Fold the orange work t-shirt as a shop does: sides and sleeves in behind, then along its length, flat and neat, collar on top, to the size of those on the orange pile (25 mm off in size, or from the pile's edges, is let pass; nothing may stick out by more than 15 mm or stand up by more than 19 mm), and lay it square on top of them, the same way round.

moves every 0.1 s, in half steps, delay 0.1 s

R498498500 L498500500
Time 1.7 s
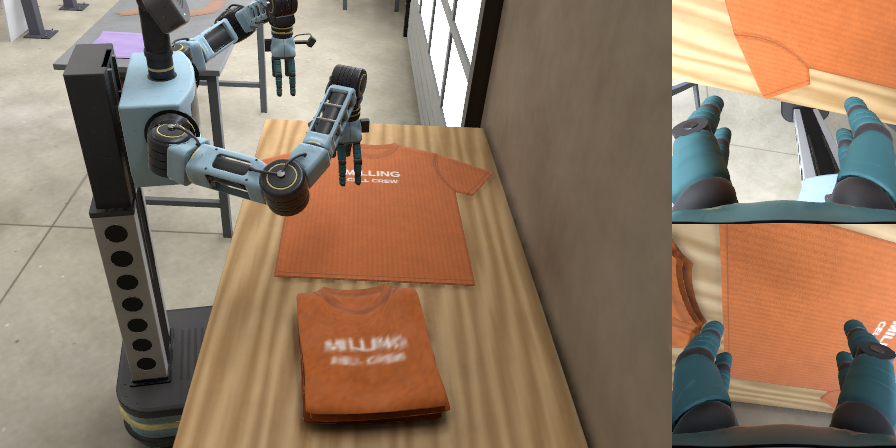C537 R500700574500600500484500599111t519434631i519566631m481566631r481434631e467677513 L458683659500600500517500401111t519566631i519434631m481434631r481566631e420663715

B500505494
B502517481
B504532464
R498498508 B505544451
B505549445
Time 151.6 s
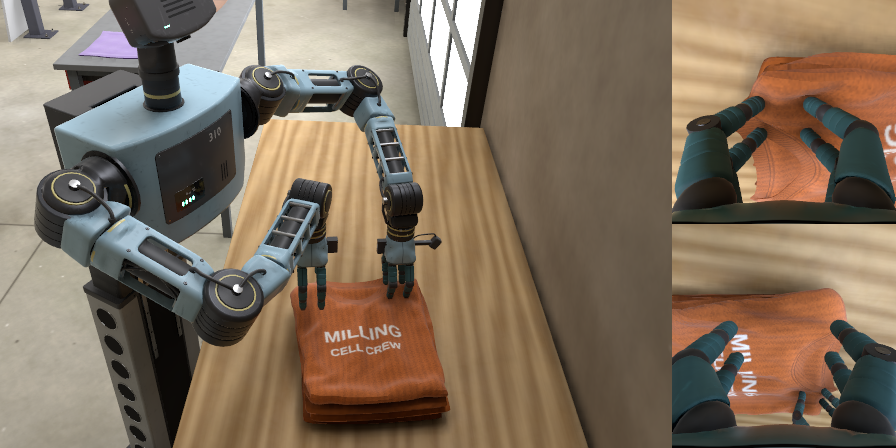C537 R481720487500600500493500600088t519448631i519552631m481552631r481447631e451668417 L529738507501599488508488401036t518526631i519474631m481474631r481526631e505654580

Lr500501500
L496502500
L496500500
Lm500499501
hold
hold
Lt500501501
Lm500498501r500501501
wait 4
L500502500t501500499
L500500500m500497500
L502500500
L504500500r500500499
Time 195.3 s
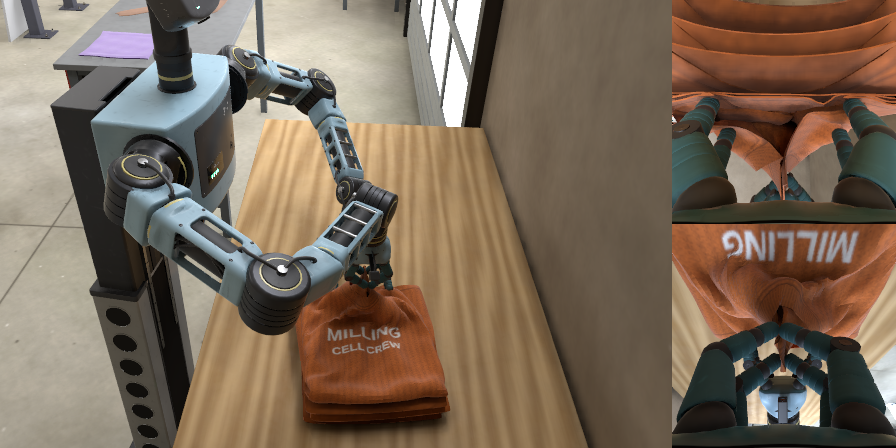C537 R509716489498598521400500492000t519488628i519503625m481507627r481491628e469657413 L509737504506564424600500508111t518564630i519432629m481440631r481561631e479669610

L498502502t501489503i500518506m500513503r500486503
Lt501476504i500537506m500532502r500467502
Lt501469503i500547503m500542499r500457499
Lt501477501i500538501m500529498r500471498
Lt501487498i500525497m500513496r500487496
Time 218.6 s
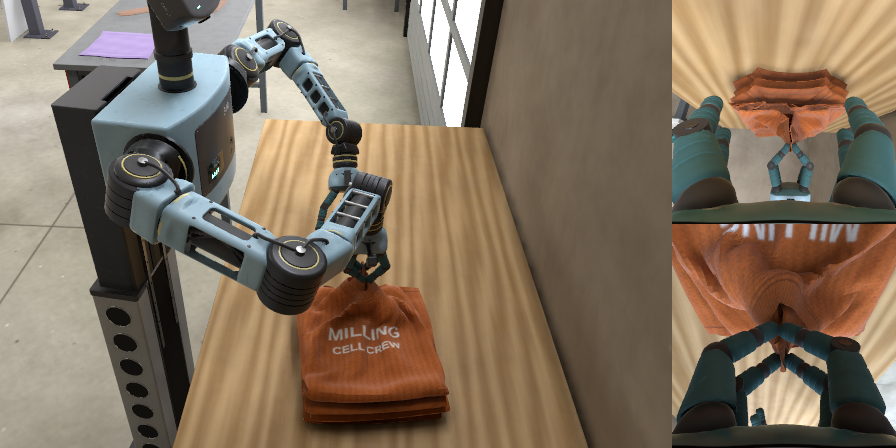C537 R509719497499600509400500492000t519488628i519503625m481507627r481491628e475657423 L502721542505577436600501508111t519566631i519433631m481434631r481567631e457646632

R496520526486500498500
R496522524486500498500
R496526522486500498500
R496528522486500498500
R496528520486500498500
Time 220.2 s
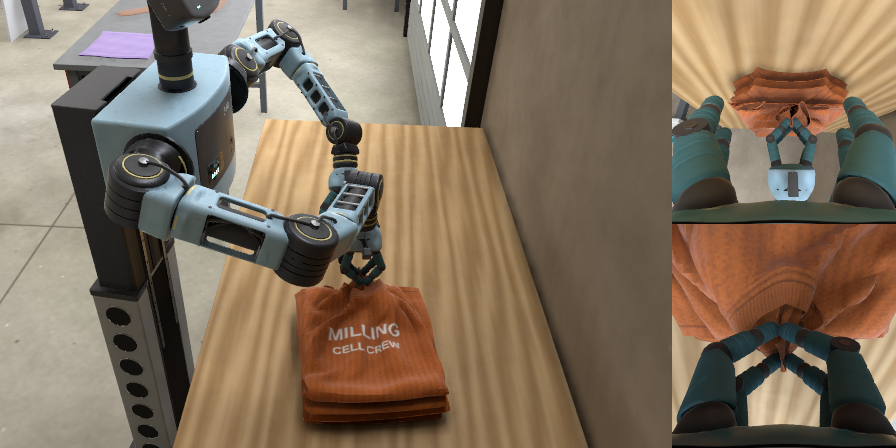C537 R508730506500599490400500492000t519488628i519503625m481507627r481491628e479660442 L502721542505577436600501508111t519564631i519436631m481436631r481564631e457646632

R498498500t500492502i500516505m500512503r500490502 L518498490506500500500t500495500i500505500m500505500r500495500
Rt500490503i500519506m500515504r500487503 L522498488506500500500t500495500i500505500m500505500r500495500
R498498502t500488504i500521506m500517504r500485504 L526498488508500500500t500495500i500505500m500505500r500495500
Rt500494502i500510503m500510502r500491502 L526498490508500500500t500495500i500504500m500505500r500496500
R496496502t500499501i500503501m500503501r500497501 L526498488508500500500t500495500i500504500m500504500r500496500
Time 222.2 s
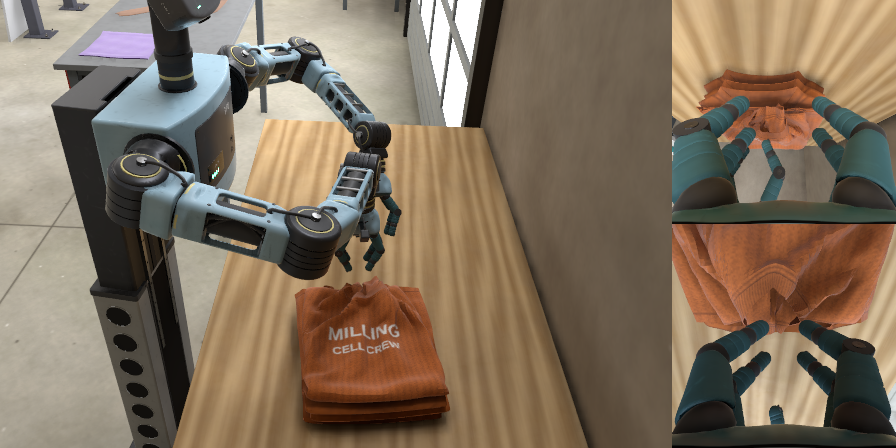C537 R507720507500599490400500492027t519478632i519522632m481522631r481478631e480655441 L517721537504585447600500508057t519534631i519460631m481462631r481539631e470653624

Lt500495500i500505500m500505500r500495500
Lt500495500i500505500m500505500r500495500
Lt500495500i500505500m500505500r500495500
Lt500495500i500505500m500505500r500495500
Lt500495500i500505500m500505500r500495500
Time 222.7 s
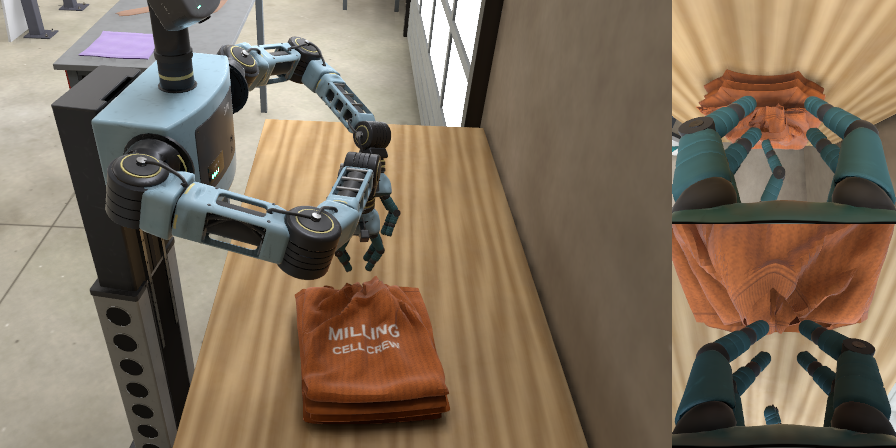C537 R507720507500599490400500492027t519478632i519522632m481522631r481478631e480655441 L517721537504585447600500508044t519526631i519466631m481468631r481532631e470653624

Lt500495500i500505500m500505500r500495500
Lt500495500i500505500m500505500r500495500
Lt500495500i500505500m500506500r500495500
Lt500495500i500505500m500506500r500494500
Lt500495500i500506500m500506500r500494500
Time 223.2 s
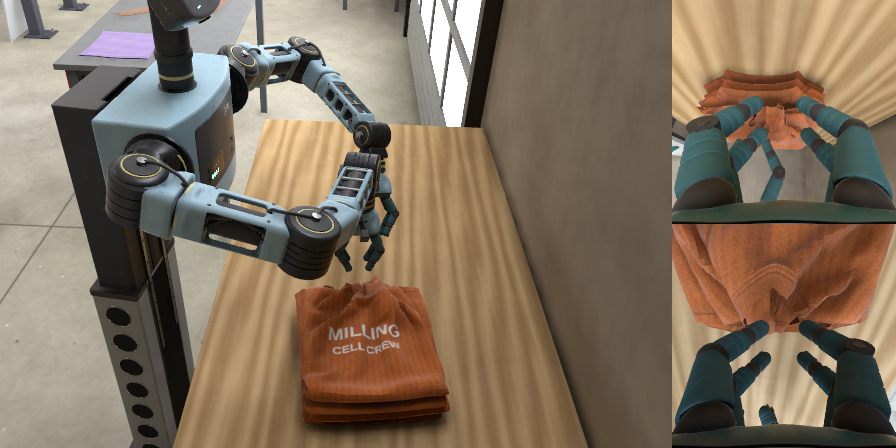C537 R507720507500599490400500492027t519478632i519522632m481522631r481478631e480655441 L517721537504585447600500508030t519519631i519473631m481475631r481525631e470653624

Lt500495500i500506500m500506500r500494500
Lt500495500i500506500m500506500r500494500
Lt500495500i500506500m500506500r500494500
Lt500495500i500506500m500506500r500494500
Lt500495500i500506500m500506500r500494500
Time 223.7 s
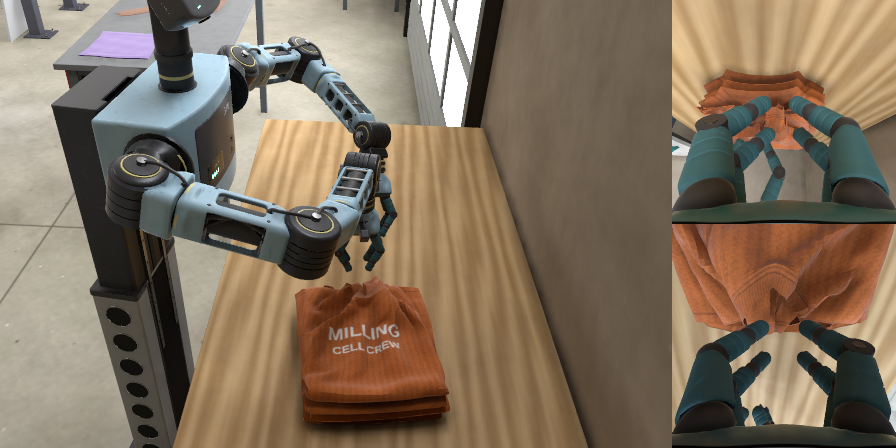C537 R507720507500599490400500492027t519478632i519522632m481522631r481478631e480655441 L517721537504585447600500508014t519511631i519481631m481484631r481517631e470653624

Lt500495500i500506500m500506500r500494500
Lt500495500i500506500m500506500r500494500
R496498498t500507500i500494500m500494500r500506500 L498498496i500506500m500506500r500494500
R492498498 L502498492502500500500i500506500m500506500r500494500
R486498496498500498500t500507500i500494500r500506500 L506498486i500506500m500505500r500495500
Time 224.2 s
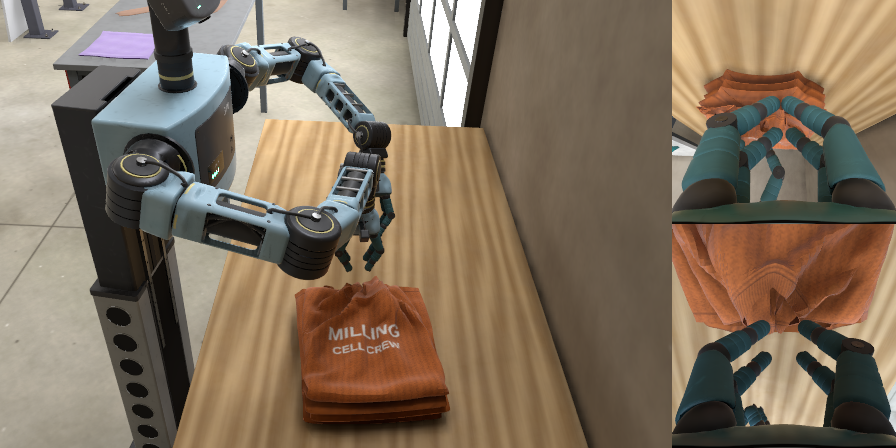C537 R506720507500599490400500492022t519481632i519520632m481520631r481480631e480655441 L517721537504585447600500508000t519505631i519489631m481492631r481509631e470653624

R478498494496500498500t500507500i500494500m500494500r500506500 L514500478504500500500i500506500
R470500492494500500500t500507500i500494500m500494500r500506500 L518500468506500500500t500494497i500508496m500508496r500492496
R462500492492500500500t500507500i500494500m500494500r500506500 L522502460508500500500t500488494i500517491m500517491r500483491
R458500489490500500500t500507500i500494500m500494500r500506500 L525502456508500500500t500482490i500525484m500526484r500474484
R456500489490500500500t500505500i500494500m500494500r500506500 L525504452508500500500t500471479i500541465m500541464r500459464
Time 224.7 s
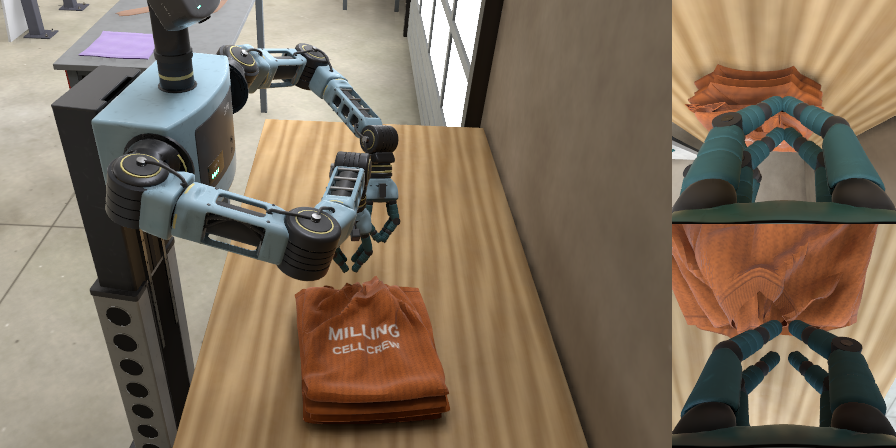C537 R501720506501599486400500492003t519492632i519511632m481511631r481488631e480655441 L521722531503587450600501508000t519504631i519493631m481495631r481506631e475656620

R458500489490500500500t500503500i500494500m500494500r500506500 L523504452508500500500m500541464r500459464
R460500490490500500500t500503499i500497499m500497499r500503499 L519506452510500500500t500472479i500541465m500540463
R460500488488500500500t500509495i500487493m500488494r500512494 L517506452510500500500
R460502488488500500500t500513493i500481490m500483491r500517491 L513506450510500500500t500473480
R462504486490500500500t500526482i500463472m500464473r500536473 L509508450508498500500m500540464
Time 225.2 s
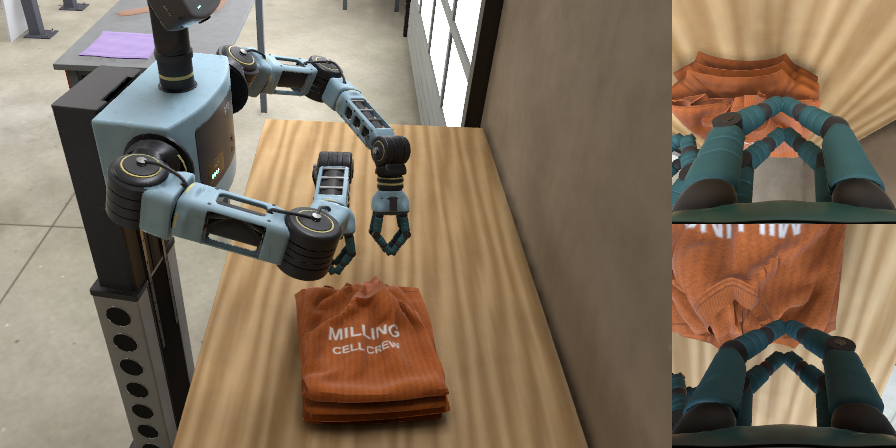C537 R493720504502598479400500492000t519496631i519507631m481506631r481494631e480655441 L526723522502590456600501508000t519502630i519493631m481496631r481505631e484660611

R464506488490500500500t500529478i500458464m500460465r500540465 L507512450508498500500
R466512486490500500500 L505514450508500498500
R468518486490500500500 L505516450510500498500
R470524486490500500500t500527480 L503516450510500500500
R472526488490500500500 L501518454508500500500
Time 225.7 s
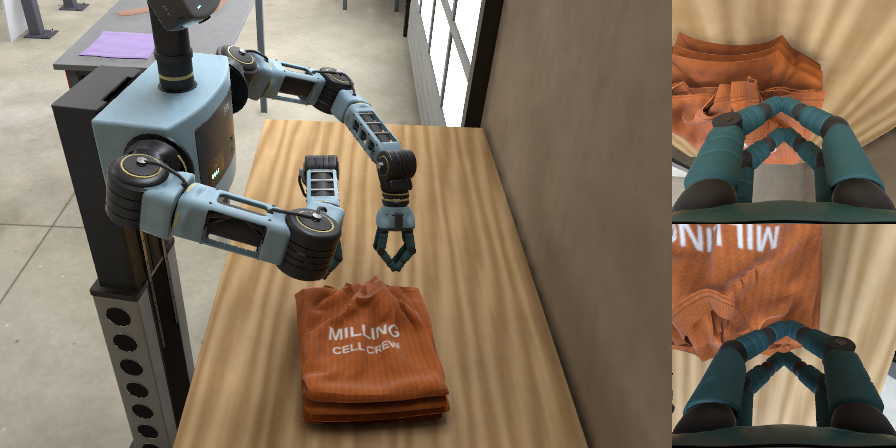C537 R487722501502596472400500492000t519498630i519507631m481504630r481495630e480656442 L528726512502592462600501508000t519502630i519493631m481496631r481505631e490663601

R474526488492500500500 L499516458506500500500
R480522490494500500500 L498514468506500500500
R486516492496500500500 L498510476
hold
R494504498498500500500
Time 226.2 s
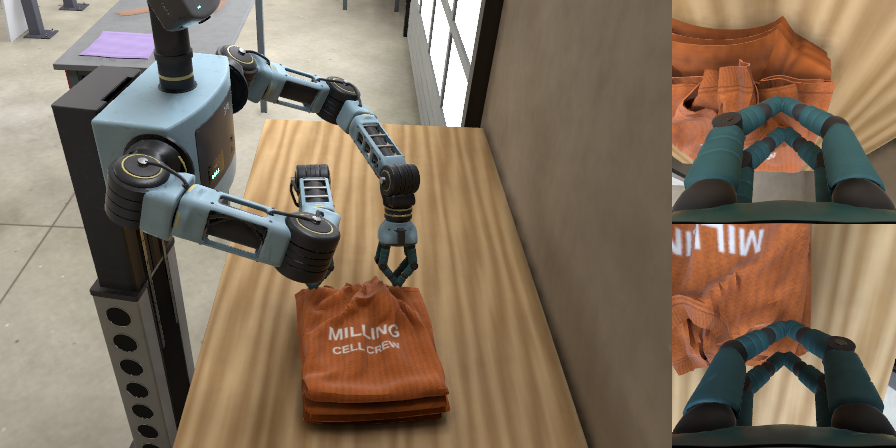C537 R483727499502594467400500492000t519498630i519507631m481504630r481495630e479659443 L528729505501594466600501508000t519502630i519493631m481496631r481505631e494665592

hold
hold
hold
R498504498 L498504498
R498512498 L500510498
R496518500 L500516498
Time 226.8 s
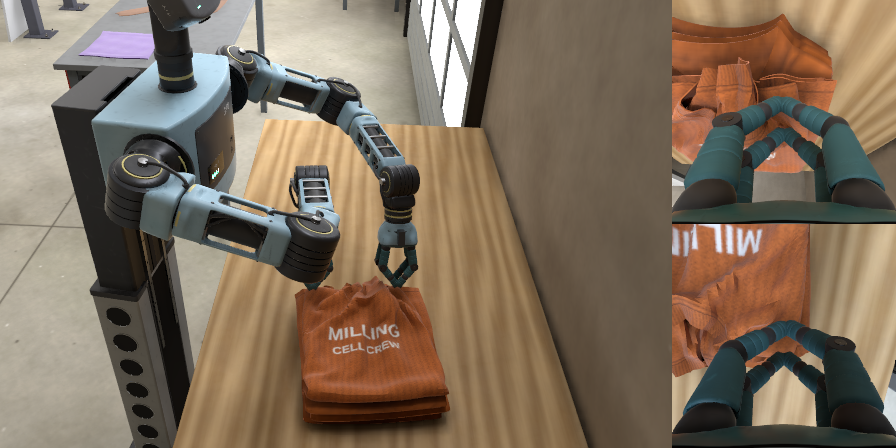C537 R482728499502594466400500492000t519498630i519507631m481504630r481495630e479659443 L528730504502594466600501508000t519502630i519493631m481496631r481505631e494665591

R494522500 L500520498
R494524502 L500520498
R496526502 L500522498
R496524500 L502520498
R496520500t500529479 L500516498t500472480
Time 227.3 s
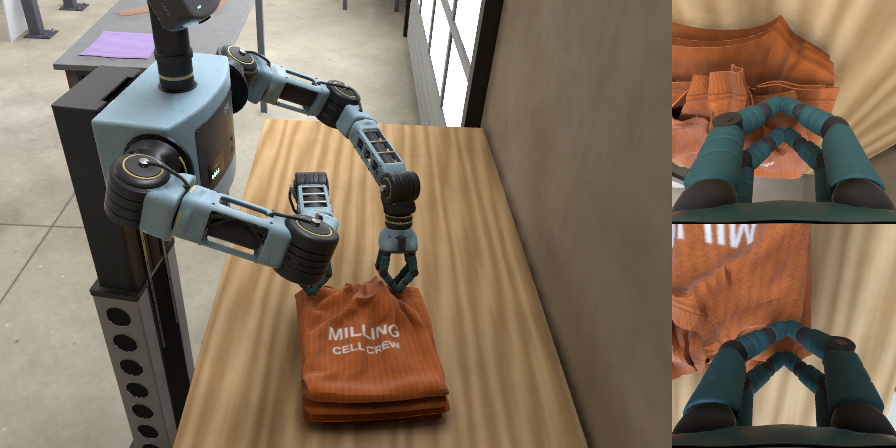C537 R482732499502594466400499492000t519498630i519507631m481504630r481495630e479661444 L529734504501594466600501508000t519502630i519493631m481496631r481505631e494667590

hold
L498504498
hold
R498500498
hold
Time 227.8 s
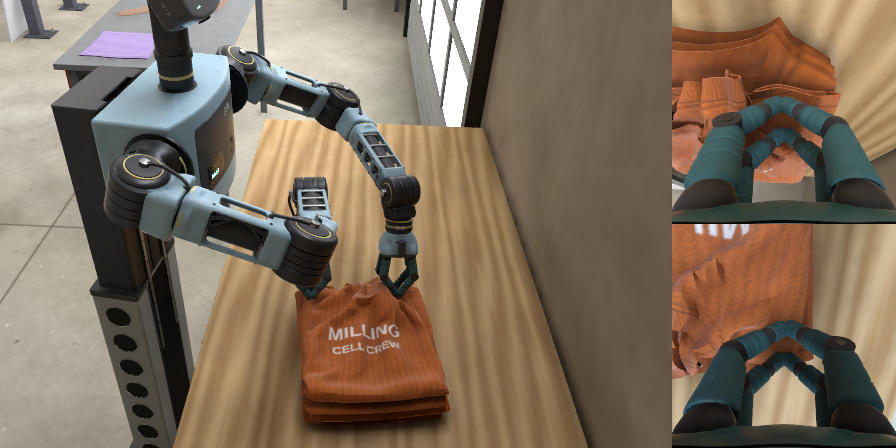C537 R482735499502594466400499492000t519498630i519507631m481504630r481495630e478662445 L529736504502594466600501508000t519502630i519493631m481496631r481505631e493668589

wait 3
R498500500 L498500500
R498502500 L498502500
hold
R498502498 L498502498
hold
L500500498
R496500498 L504500500
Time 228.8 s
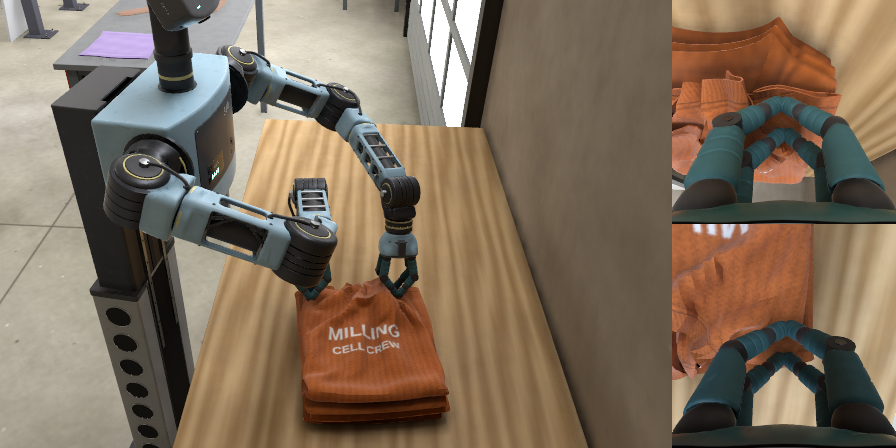C537 R481735499502594466400499492000t519498630i519507631m481504630r481495630e478662445 L529736504502594466600501508000t519502630i519493631m481496631r481505631e493668589

R494502498 L508500500
R492502498 L510502500
R492502500 L510502500
R492502500 L510500500
R492502500 L512500500
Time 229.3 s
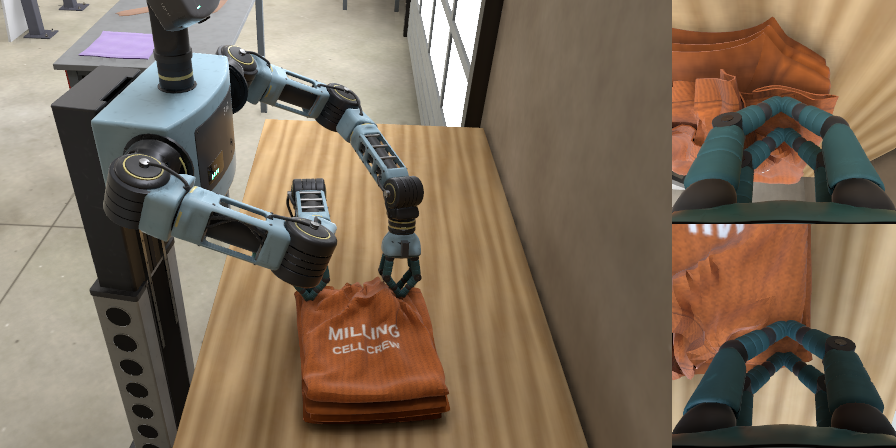C537 R481736499502594466400500492000t519498630i519507631m481504630r481495630e478663445 L531737504502594466600501508000t519502630i519493631m481496631r481505631e494668588

R492502498 L512500500
R492500498 L512502500
R492500498 L510502500500500498500
R492500498 L510500500
R492502498 L510500500
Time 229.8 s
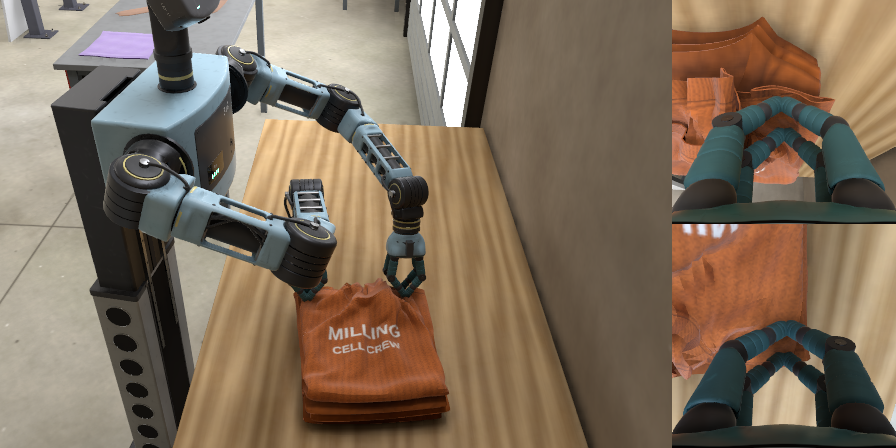C537 R479736499502594466400500492000t519498630i519507631m481504630r481495630e478663445 L533737504502594466600501508000t519502630i519493631m481496631r481505631e494668587

L508502500
hold
R496500500
hold
hold
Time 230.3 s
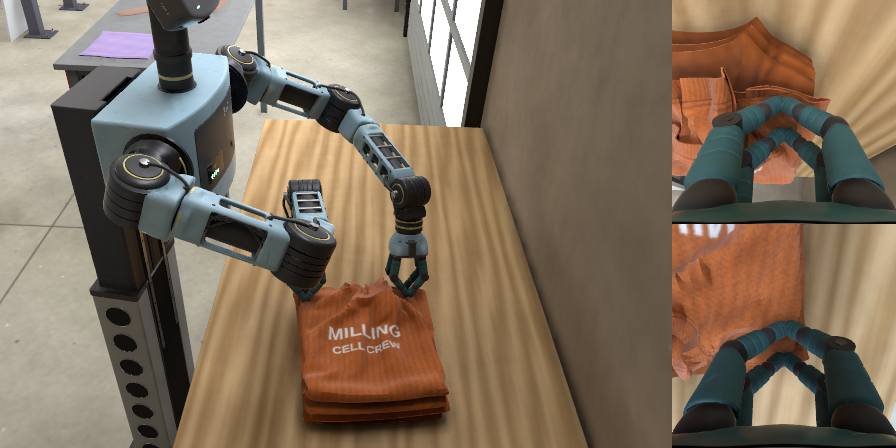C537 R479736499502594466400500492000t519498630i519507631m481504630r481495630e478663444 L535737504502594466600501508000t519502630i519493631m481496631r481505631e494668587

hold
L500498500
L502496500
hold
L504498498
L504498498
L506498500
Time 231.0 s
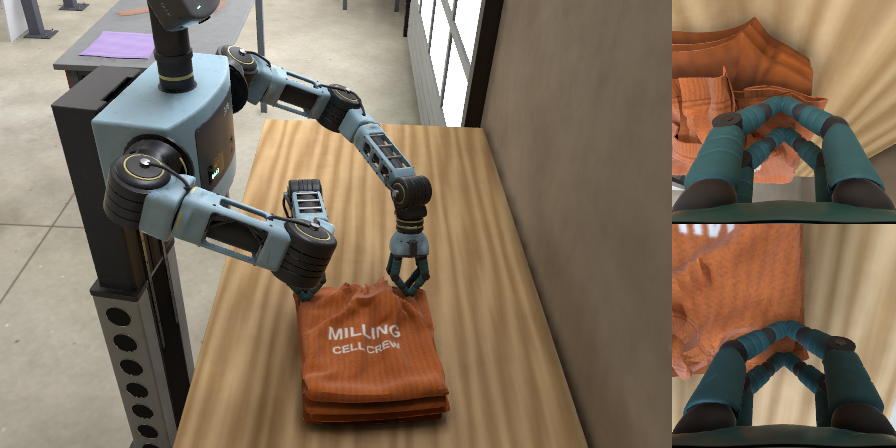C537 R479736499502594466400500492000t519498630i519507631m481504630r481495630e478663445 L535736504502594466600501508000t519502630i519493631m481496631r481505631e494668587

L506498500
L506498500
L506500500
L504500500
hold
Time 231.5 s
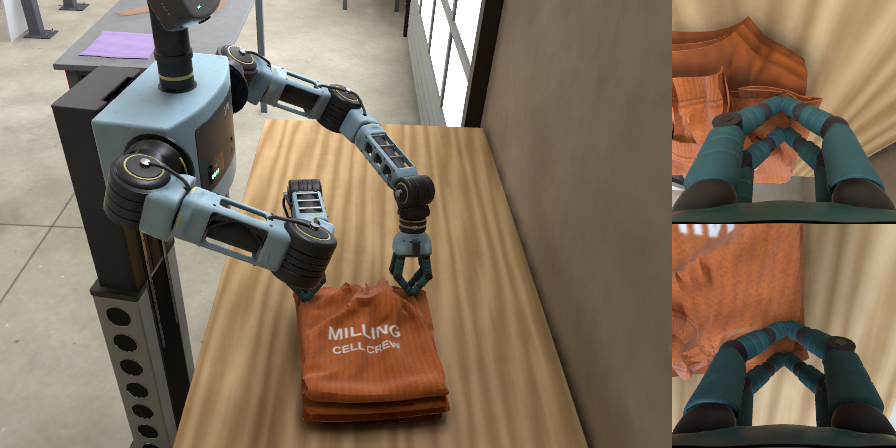C537 R479736499502594466400500492000t519498630i519507631m481504630r481495630e478663445 L537736505502594466600501508000t519502630i519493631m481496631r481505631e495668586

L500498498
hold
R498500498
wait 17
L498502500
L498506500
L498508500
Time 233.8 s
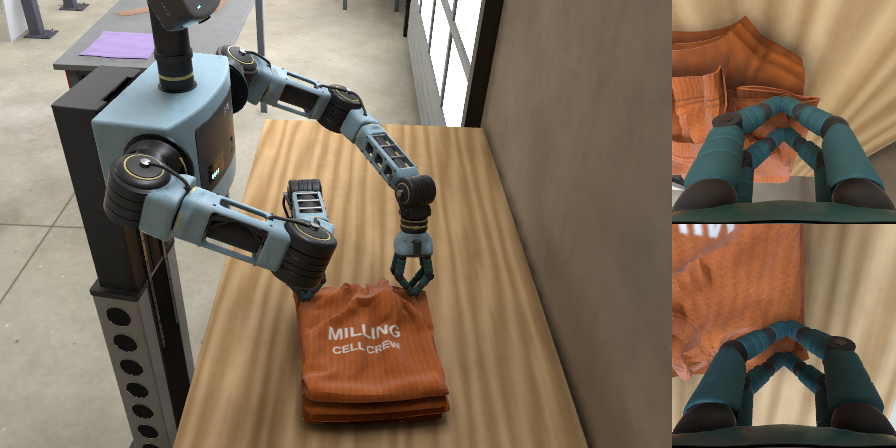C537 R479736499502594466400500492000t519498630i519507631m481504630r481495630e478663444 L538736505502594466600501508000t519502630i519493631m481496631r481505631e495668586

hold
L496504498
hold
L492502498
L490502498
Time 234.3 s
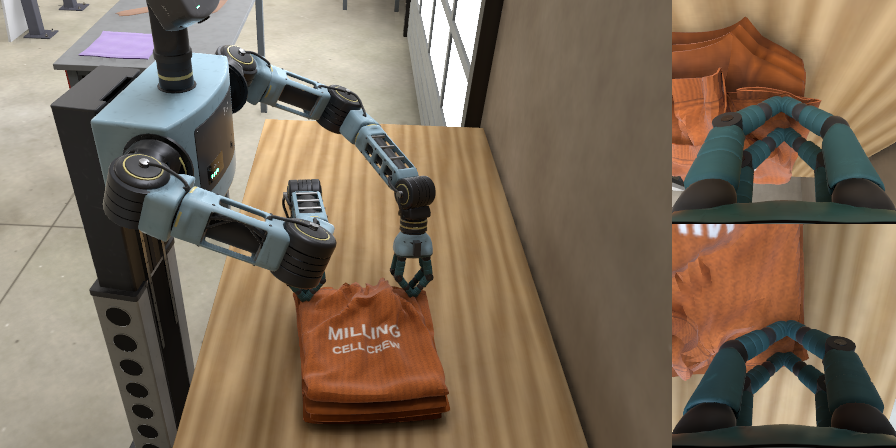C537 R479736499502594466400500492000t519498630i519507631m481504630r481495630e478663444 L537737505502594466600501508000t519502630i519493631m481496631r481505631e495668585

L486502498
L486502498
L484502498
L486502498
L488502498
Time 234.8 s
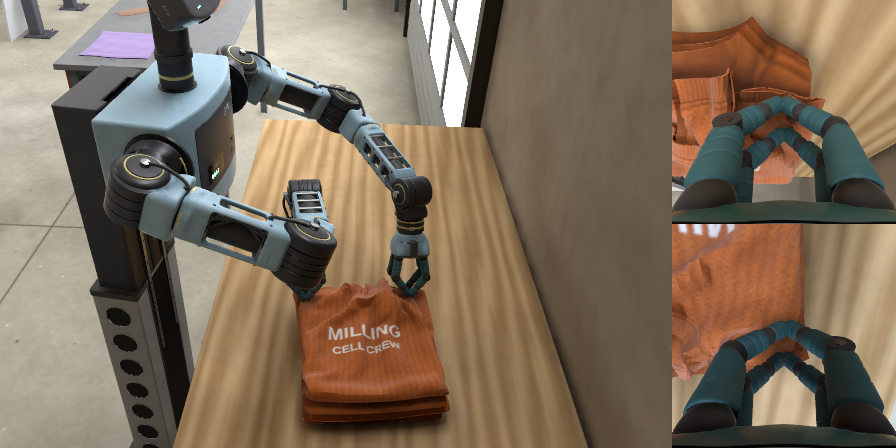C537 R479736499502594466400500492000t519498630i519507631m481504630r481495630e478663444 L535737504502594466600500508000t519502630i519493631m481496631r481505631e494668586

L490504500
hold
L492502498
hold
L494502498
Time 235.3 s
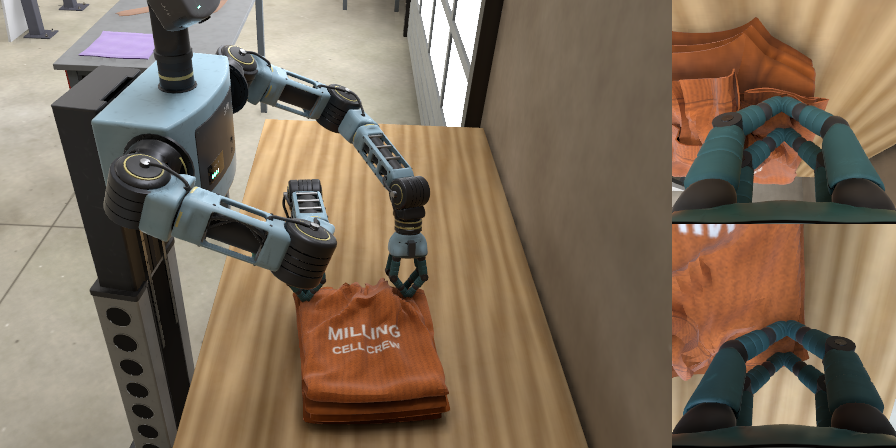C537 R479736499502594466400500492000t519498630i519507631m481504630r481495630e478663444 L535737504502594466600500508000t519502630i519493631m481496631r481505631e494668587

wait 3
L496498500498500500500
L496494500496500500500
L496488502492500500500
L496484502490500500500
L498480504488500498500
L498482504488500498500
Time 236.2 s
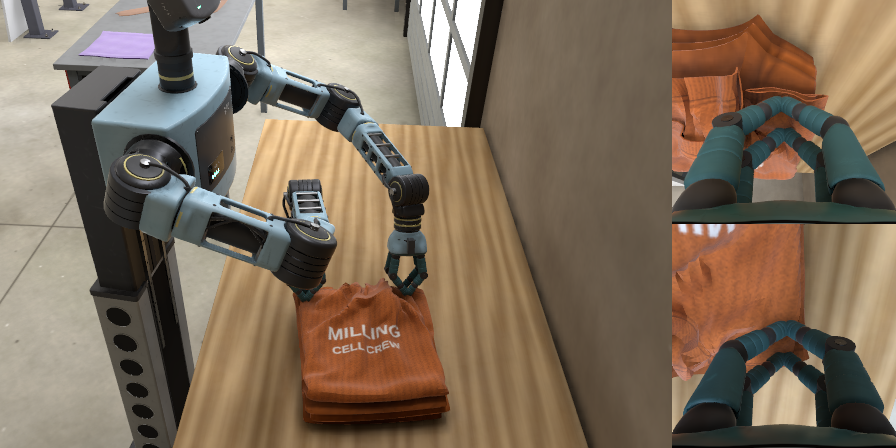C537 R479736499502594466400499492000t519498630i519507631m481504630r481495630e478663444 L534735505502593463600501508000t519502630i519493631m481496631r481505631e494668589

L494488504486500498500
L488492504486500500500
L482494504486500500500
L478496504486500500500
L478500502486500498500t500473480
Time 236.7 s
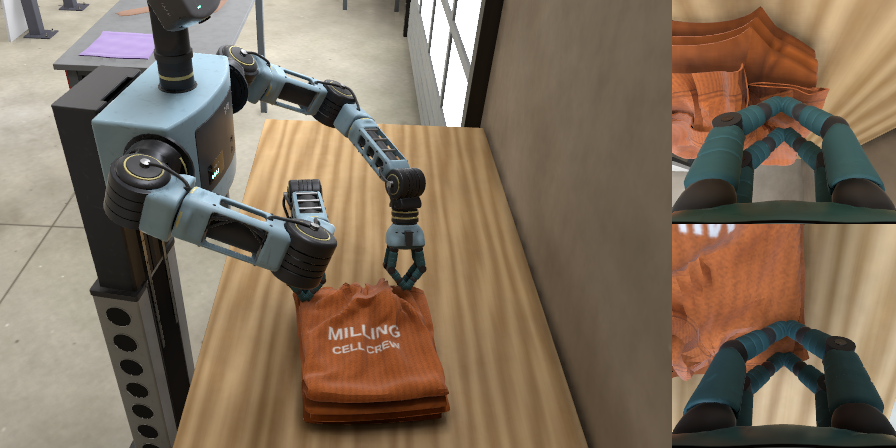C537 R479736499502594466400499492000t519498630i519507631m481504630r481495630e478663444 L533733505503588453600500508000t519502630i519493631m481496631r481505631e490668595

L482504500486500498500
L486510500488500498500
L490516500488500500500t500472480
L492516500490500500500
L494514500492498500500
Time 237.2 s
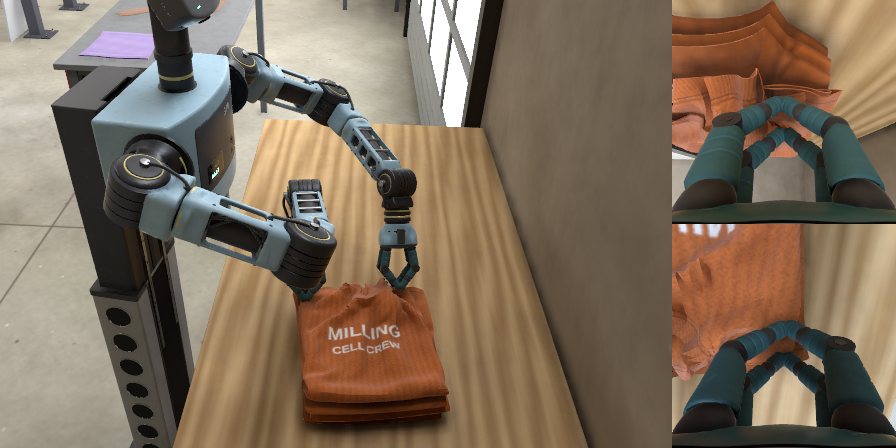C537 R479736499502594466400499492000t519498630i519507631m481504630r481495630e478663444 L530734506504584446600500508000t519502630i519493631m481496631r481505631e488670598

L496508500
hold
hold
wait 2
L498496500
L498494502
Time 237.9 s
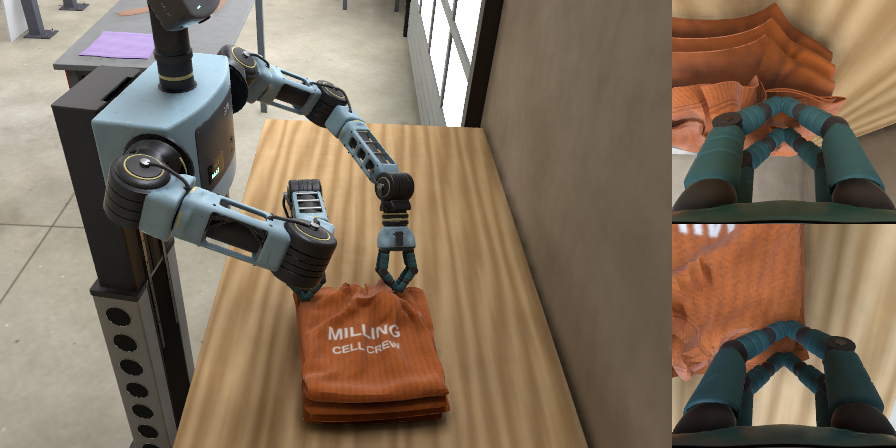C537 R479736499502594466400500492000t519498630i519507631m481504630r481495630e478663444 L529736506505582443600500509000t519502630i519493631m481496631r481505631e487671599

L498494506
L498498506
L498504506
L498508502
hold
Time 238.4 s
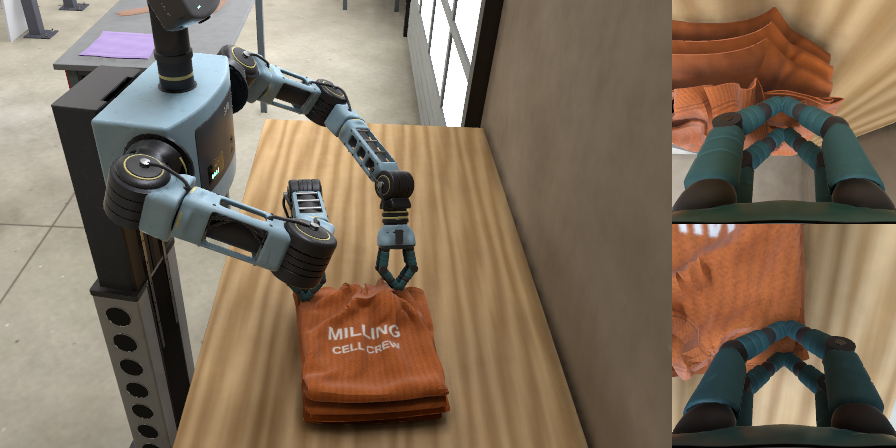C537 R479736499502594466400500492000t519498630i519507631m481504630r481495630e478663444 L529736507505582443600500509000t519502630i519493631m481496631r481505631e486671600

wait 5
L498502498
hold
L498504498
hold
L496504498
L494502498
L490502498
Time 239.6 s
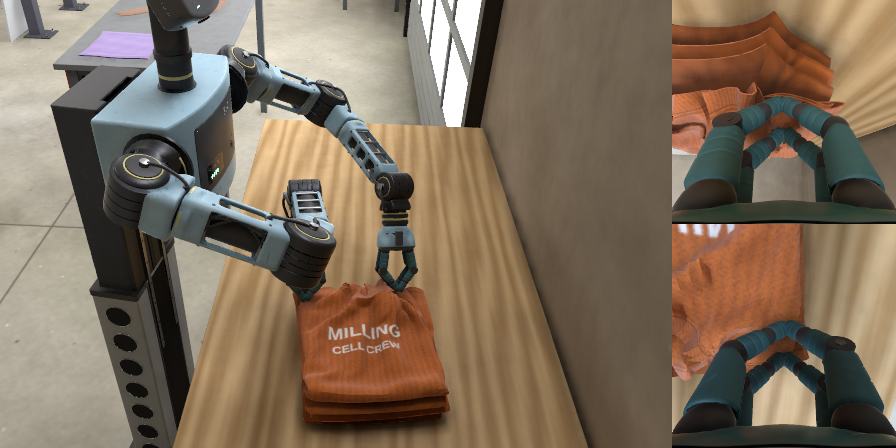C537 R479736499502594466400500492000t519498630i519507631m481504630r481495630e478663444 L529737507505582443600500509000t519502630i519493631m481496631r481505631e486671600

L488502498
L486502498
L486502498
L486504498
L486502498
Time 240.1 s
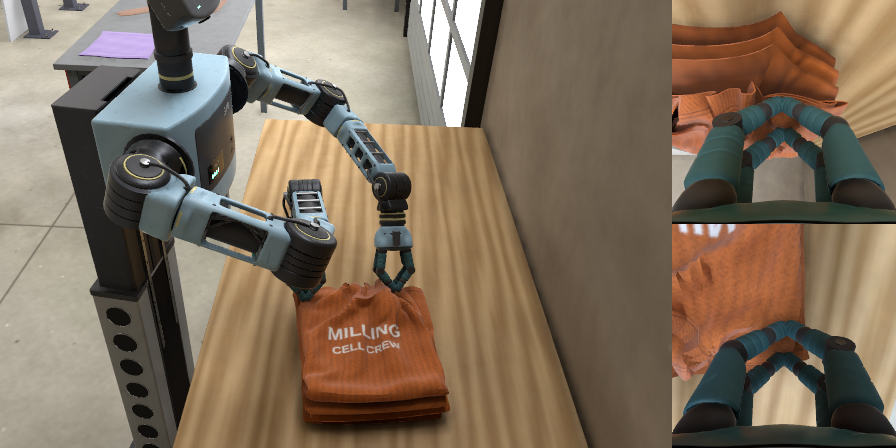C537 R479736499502594466400499492000t519498630i519507631m481504630r481495630e478663444 L528737507505582443600500509000t519502630i519493631m481496631r481505631e486671600

L488502498
hold
hold
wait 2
L494498500
L496494500502500500500
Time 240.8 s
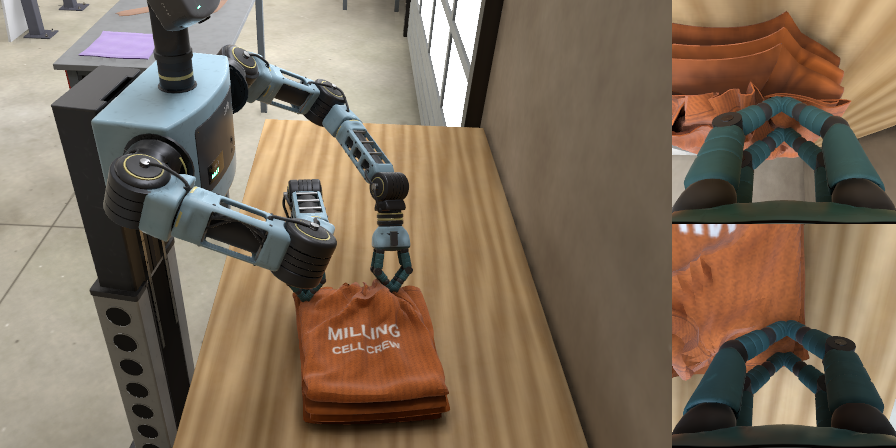C537 R479736499502594466400499492000t519498630i519507631m481504630r481495630e478663444 L527737507505582443600500509000t519502630i519493631m481496631r481505631e485671601

L496488500506500500500
L498482500508500500500
L500478498510502500500
L504476496510502500500
L508478494510502502500
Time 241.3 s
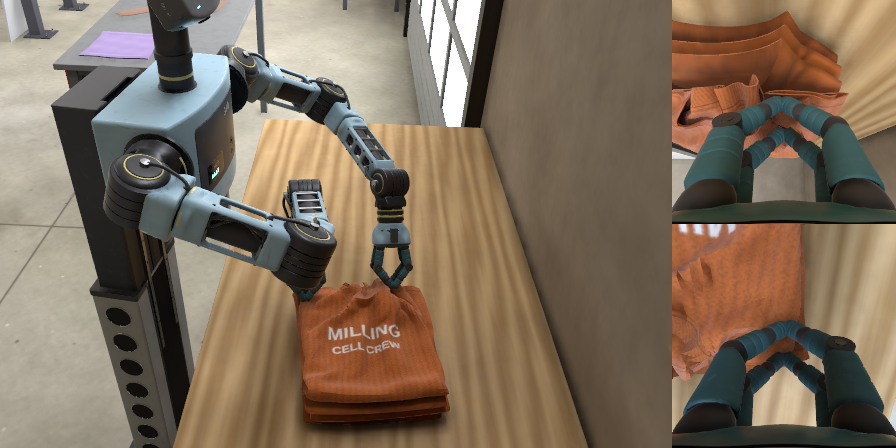C537 R479736499502594466400499492000t519498630i519507631m481504630r481495630e478663444 L527734507504585447600500508000t519502630i519493631m481496631r481505631e486670601

L512480490510500500500
L514482486510500500500
L514486484512500500500
L514492482512500500500t500473480
L512500482510500500500
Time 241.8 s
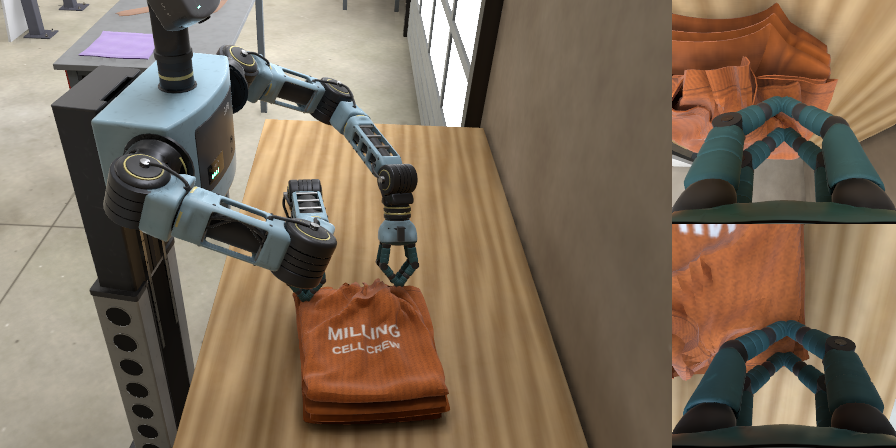C537 R479736499502594466400500492000t519498630i519507631m481504630r481495630e478663444 L530731505503588453600500508000t519502630i519493631m481496631r481505631e490668597

L508504482508500500500
L504506488506500500500
L502502492
L500500496
hold
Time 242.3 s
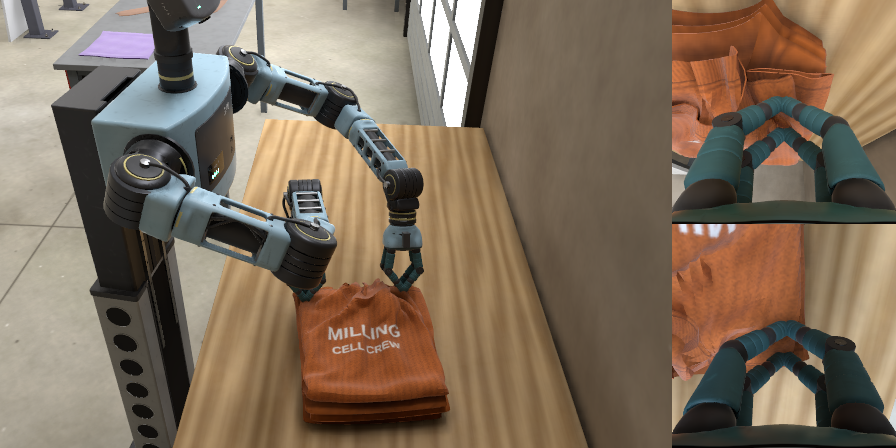C537 R479736499502594466400500492000t519498630i519507631m481504630r481495630e478663444 L532731503503590458600500508000t519502630i519493631m481496631r481505631e492668592

hold
L498502498
L498506496
L498512494
L498514494
L498516494t500472480
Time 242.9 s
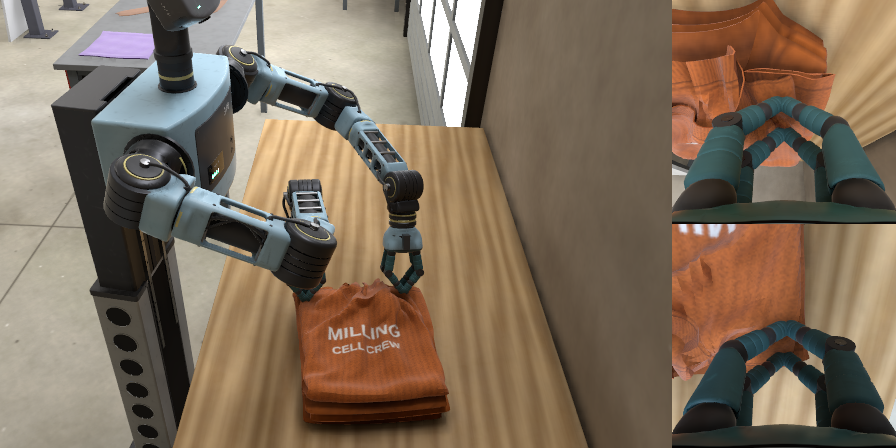C537 R479736499502594466400499492000t519498630i519507631m481504630r481495630e478663444 L532733502503590458600500508000t519502630i519493631m481496631r481505631e492669591

L498516494
L498514494
L498512496
hold
L498504498
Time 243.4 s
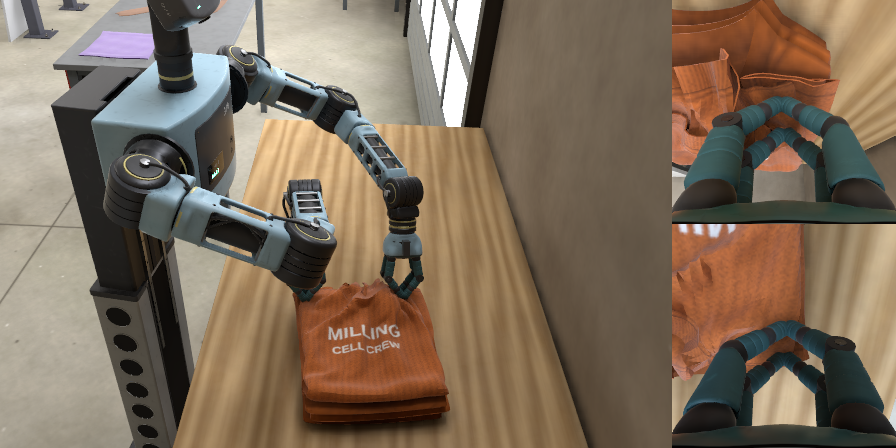C537 R479736499502594466400500492000t519498630i519507631m481504630r481495630e478663444 L532736501503590458600500508000t519502630i519493631m481496631r481505631e492670589

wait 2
L500500498
L502500498
L506500498
L508502498
L510502500
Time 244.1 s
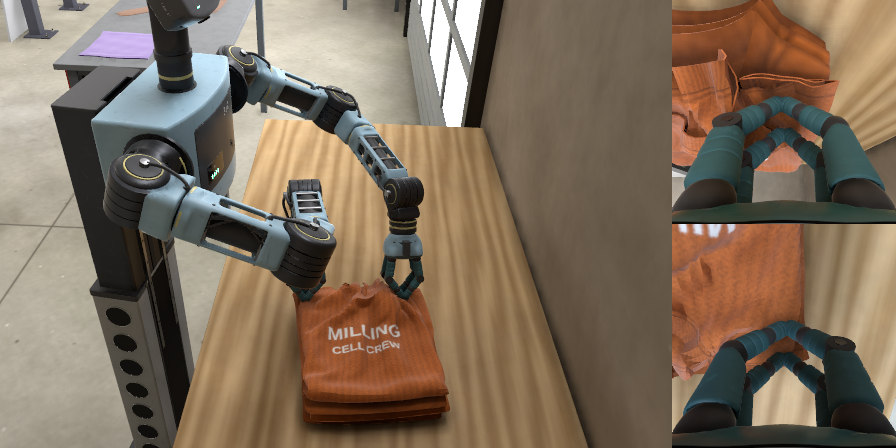C537 R479736499502594466400500492000t519498630i519507631m481504630r481495630e478663444 L532736501503591458600500508000t519502630i519493631m481496631r481505631e492670589

L510500500
L510500500
L510500500
L510502500
L510500502
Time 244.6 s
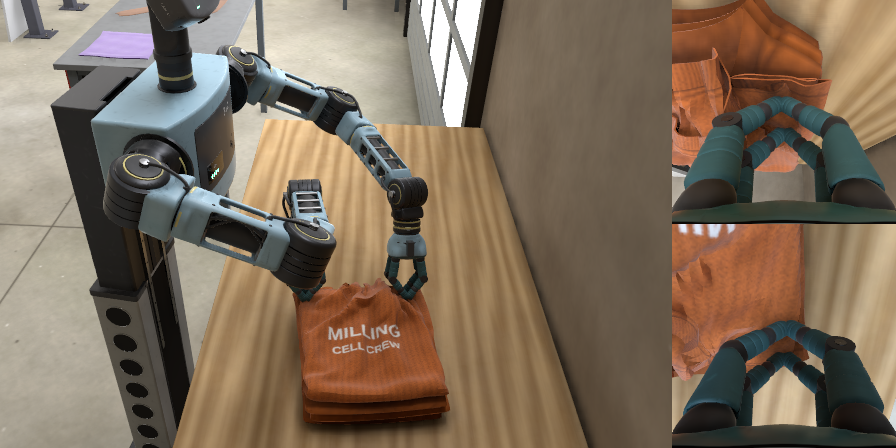C537 R479736499502594466400500492000t519498630i519507631m481504630r481495630e478663444 L534736501503590458600500508000t519502630i519493631m481496631r481505631e493670588

L508500500
L506500500
L504502500
hold
hold
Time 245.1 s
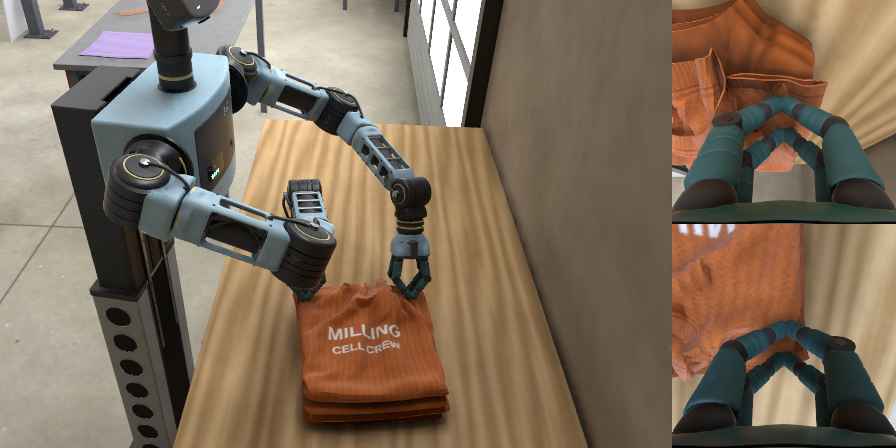C537 R479736499502594466400500492000t519498630i519507631m481504630r481495630e478663444 L536736501503590458600500508000t519502630i519493631m481496631r481505631e493670587

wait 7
L498496500
L498490500
L498488502
L496486504
L490490510
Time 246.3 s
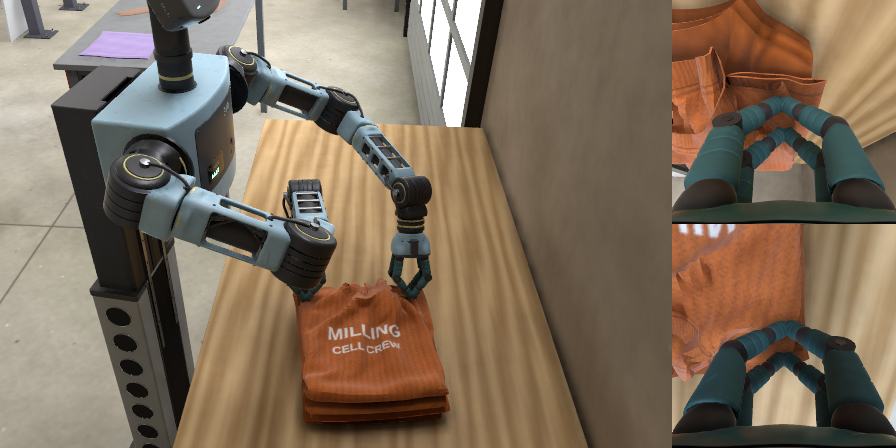C537 R479736499502594466400499492000t519498630i519507631m481504630r481495630e478663444 L536735501503591458600500508000t519502630i519493631m481496631r481505631e493670587

L484492514
L486500512
L488506508
L494512504
L496514502
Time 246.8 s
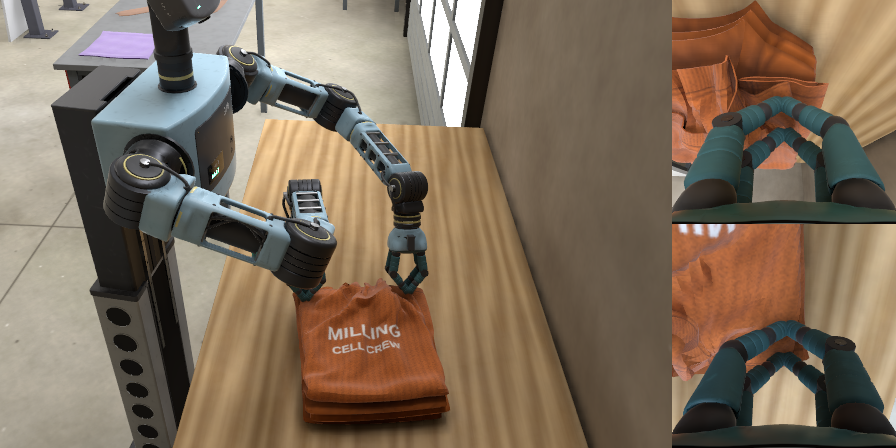C537 R479736499502594466400500492000t519498630i519507631m481504630r481495630e478663444 L534734504503590457600500508000t519502630i519493631m481496631r481505631e492669590

hold
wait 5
L498502500
hold
L500502498
L504500498
